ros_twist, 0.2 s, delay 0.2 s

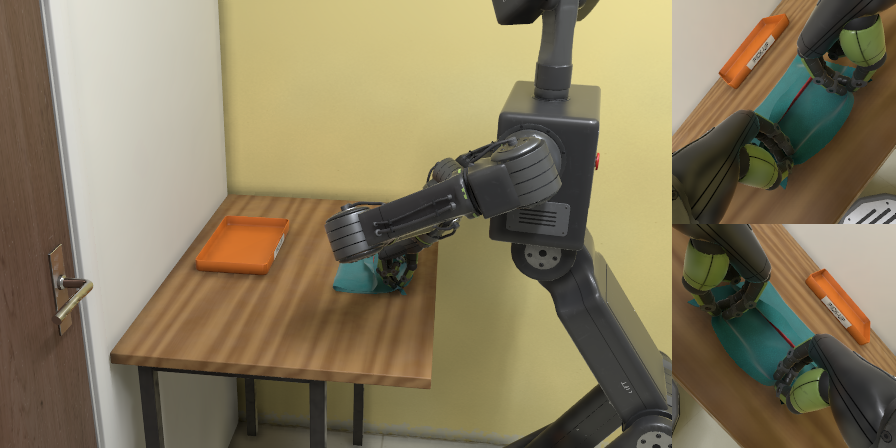R 323 -210 13, -1 0 -100, 91 43 0, 0, tips 16 43 121, 23 54 123, 6 54 123, -10 40 61, -21 39 55. L 306 -76 13, -1 0 -100, -98 20 1, 0, tips 15 -42 121, 23 -56 123, 6 -54 123, -10 -40 63, -21 -39 56. Base. Camera -39 1510 821, 27 -88 -38, -95 -30 0

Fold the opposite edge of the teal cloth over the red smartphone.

right_twist: {linear: {x: 0.007, y: 0.003, z: -0.002}, angular: {x: 0.00, y: 0.00, z: 0.00}}
right_gripper: {position: 0.001}
right_thumb: {thumb_x: 0.000, thumb_y: 0.000, thumb_z: 0.000}
right_index: {index_x: 0.001, index_y: -0.005, index_z: -0.001}
right_middle: {middle_x: 0.002, middle_y: -0.006, middle_z: 0.001}
right_ring: {ring_x: 0.001, ring_y: 0.004, ring_z: -0.008}
right_little: {little_x: -0.001, little_y: 0.003, little_z: -0.006}
left_twist: {linear: {x: 0.004, y: 0.000, z: -0.003}, angular: {x: 0.00, y: 0.00, z: 0.00}}
left_gripper: {position: 0.000}
left_thumb: {thumb_x: 0.000, thumb_y: 0.000, thumb_z: 0.000}
left_index: {index_x: 0.000, index_y: 0.000, index_z: 0.000}
left_middle: {middle_x: 0.000, middle_y: 0.000, middle_z: 0.000}
left_ring: {ring_x: 0.000, ring_y: 0.000, ring_z: -0.005}
left_little: {little_x: -0.002, little_y: 0.000, little_z: -0.006}
cmd_vel: {linear: {x: 0.000, y: 0.000}, angular: {z: 0.00}}
